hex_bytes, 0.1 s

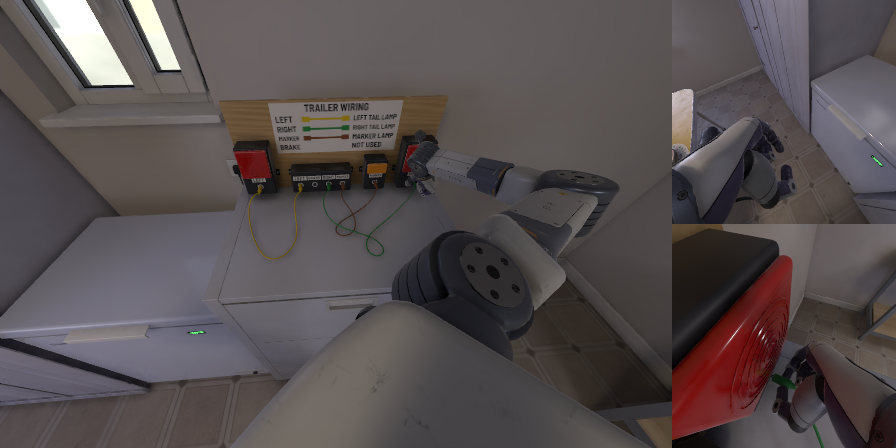R 289 508 690, -31 84 46, 95 27 14, 2, tips 18 34 106, 19 58 107, 6 45 64, -11 43 57, -22 42 52. L -548 372 -103, 14 92 37, 99 -14 -3, 10, tips 17 -29 107, 17 -65 108, 7 -44 74, -10 -40 66, -21 -39 60. Base. Head -53 46. Camera 545, 0 72 70, 100 0 0

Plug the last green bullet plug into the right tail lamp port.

80A7FB807800800800FFF800800800800800800800800800800800800800800800800800800800800800E4F800800800800800800800800800800800800800800800800800800800800
